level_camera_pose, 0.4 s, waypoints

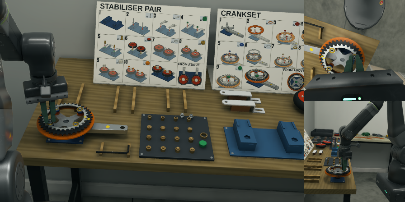R -259 656 832, 0 100 0, -93 0 -37, 9. Base. Camera 737, 3 57 82, 100 -5 0
R435664458500600500407500463009 B500500500

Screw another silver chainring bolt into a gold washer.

R435664458500600500407500463023 B500501500
